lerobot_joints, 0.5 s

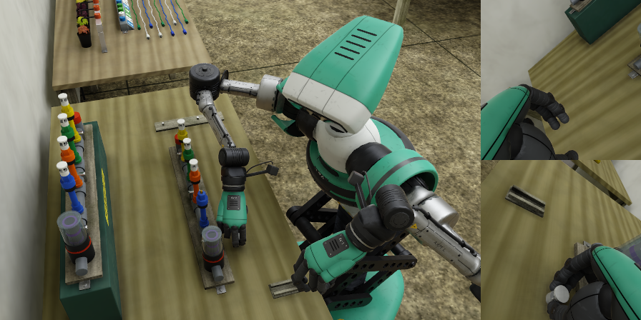R joints 115 46 -97 130 73 -50 31, 424 14 21, 1 3 -100, 49 87 3, 10, tips 15 34 124, 23 59 125, 6 59 125, -10 40 62, -21 39 56. L joints -14 88 77 122 102 -93 19, 419 334 243, 0 0 -100, -97 25 0, 35, tips 15 -22 124, 24 -72 125, 6 -72 125, -10 -40 66, -22 -39 59. Torso joints 117. Base. Camera 783 713 1001, -34 -66 -67, -88 47 -1
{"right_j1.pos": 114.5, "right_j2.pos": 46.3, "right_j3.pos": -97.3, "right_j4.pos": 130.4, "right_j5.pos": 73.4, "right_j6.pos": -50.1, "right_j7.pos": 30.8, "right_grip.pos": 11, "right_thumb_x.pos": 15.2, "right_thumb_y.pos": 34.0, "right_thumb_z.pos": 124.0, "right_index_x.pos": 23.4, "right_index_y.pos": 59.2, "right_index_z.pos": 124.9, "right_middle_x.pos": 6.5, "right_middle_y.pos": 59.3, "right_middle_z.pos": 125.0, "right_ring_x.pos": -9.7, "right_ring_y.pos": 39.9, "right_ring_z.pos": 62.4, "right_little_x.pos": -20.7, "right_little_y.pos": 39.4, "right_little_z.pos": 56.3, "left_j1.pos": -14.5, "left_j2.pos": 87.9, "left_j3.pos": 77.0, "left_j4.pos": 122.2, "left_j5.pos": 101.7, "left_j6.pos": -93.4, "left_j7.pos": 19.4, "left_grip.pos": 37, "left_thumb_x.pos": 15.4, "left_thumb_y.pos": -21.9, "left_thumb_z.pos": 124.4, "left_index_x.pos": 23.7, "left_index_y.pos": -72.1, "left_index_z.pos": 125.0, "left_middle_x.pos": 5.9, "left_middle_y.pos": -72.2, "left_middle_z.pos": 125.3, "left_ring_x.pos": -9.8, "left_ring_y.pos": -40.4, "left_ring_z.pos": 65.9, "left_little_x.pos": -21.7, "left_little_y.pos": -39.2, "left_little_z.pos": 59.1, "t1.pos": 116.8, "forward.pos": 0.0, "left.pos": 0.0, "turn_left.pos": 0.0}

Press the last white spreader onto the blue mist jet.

{"right_j1.pos": 123.1, "right_j2.pos": 48.1, "right_j3.pos": -90.6, "right_j4.pos": 126.7, "right_j5.pos": 90.9, "right_j6.pos": -55.8, "right_j7.pos": 22.4, "right_grip.pos": 0, "right_thumb_x.pos": 16.1, "right_thumb_y.pos": 44.9, "right_thumb_z.pos": 121.0, "right_index_x.pos": 22.5, "right_index_y.pos": 54.1, "right_index_z.pos": 123.1, "right_middle_x.pos": 6.3, "right_middle_y.pos": 53.8, "right_middle_z.pos": 123.0, "right_ring_x.pos": -9.6, "right_ring_y.pos": 40.3, "right_ring_z.pos": 58.1, "right_little_x.pos": -20.8, "right_little_y.pos": 40.0, "right_little_z.pos": 53.1, "left_j1.pos": -14.3, "left_j2.pos": 88.1, "left_j3.pos": 77.2, "left_j4.pos": 121.9, "left_j5.pos": 101.9, "left_j6.pos": -93.6, "left_j7.pos": 19.4, "left_grip.pos": 37, "left_thumb_x.pos": 15.2, "left_thumb_y.pos": -21.2, "left_thumb_z.pos": 124.3, "left_index_x.pos": 23.9, "left_index_y.pos": -72.7, "left_index_z.pos": 125.1, "left_middle_x.pos": 5.9, "left_middle_y.pos": -71.6, "left_middle_z.pos": 125.8, "left_ring_x.pos": -9.9, "left_ring_y.pos": -40.4, "left_ring_z.pos": 65.4, "left_little_x.pos": -21.5, "left_little_y.pos": -39.2, "left_little_z.pos": 59.1, "t1.pos": 115.3, "forward.pos": 0.0, "left.pos": 0.0, "turn_left.pos": 0.0}
